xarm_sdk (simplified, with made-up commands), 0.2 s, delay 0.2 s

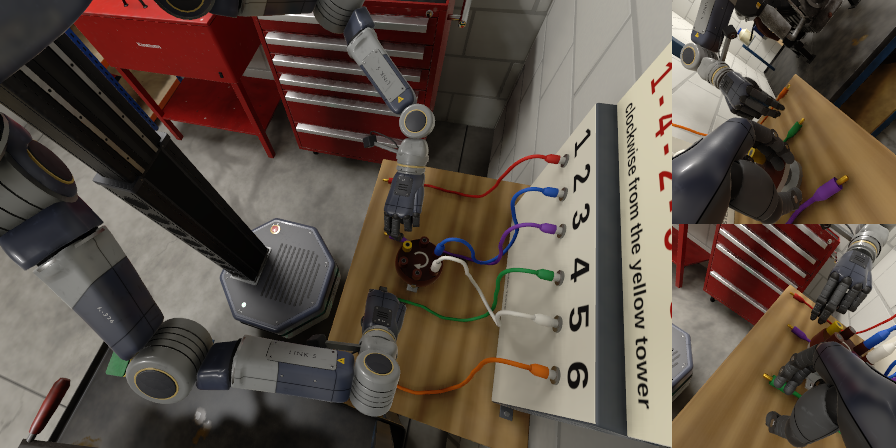R 499 -156 859, -10 8 -99, -4 100 8, 27, tips 15 26 125, 24 68 125, 6 68 126, -10 40 66, -21 39 60. L 509 49 884, 18 -22 -96, 12 97 -20, 27, tips 15 -26 124, 24 -68 125, 6 -68 125, -10 -40 66, -22 -39 59. Base. Camera 546 -274 1586, -24 37 -90, 95 30 -13
right.set_servo_cartesian([498.5, -155.5, 858.9, 175.3, -5.3, -177.4])
right.set_gripper_position(240)
right.move_thumb(15.4, 25.7, 124.6)
right.move_index(23.6, 67.9, 125.4)
right.move_middle(6.1, 67.8, 125.7)
right.move_ring(-9.9, 40.3, 66.2)
right.move_little(-20.9, 39.2, 59.8)
left.set_servo_cartesian([509.2, 48.6, 883.7, -168.4, 11.6, 175.1])
left.set_gripper_position(241)
left.move_thumb(15.2, -25.6, 124.3)
left.move_index(23.8, -67.6, 125.3)
left.move_middle(6.4, -67.9, 125.3)
left.move_ring(-9.7, -40.2, 65.6)
left.move_little(-21.6, -38.8, 59.5)
base.move(0.0, 0.0, 0.0)

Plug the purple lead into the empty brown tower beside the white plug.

right.set_servo_cartesian([498.4, -155.7, 858.8, 175.2, -5.3, -177.4])
right.move_thumb(15.5, 25.8, 124.7)
right.move_middle(6.2, 67.8, 125.6)
right.move_ring(-9.9, 40.2, 65.7)
right.move_little(-21.6, 39.0, 59.0)
left.set_servo_cartesian([507.5, 53.5, 848.9, -171.1, -1.7, 180.0])
left.set_gripper_position(242)
left.move_thumb(15.3, -25.5, 124.3)
left.move_index(24.0, -67.7, 125.7)
left.move_middle(6.8, -68.4, 125.0)
left.move_ring(-9.7, -40.2, 65.7)
left.move_little(-21.4, -38.8, 59.6)
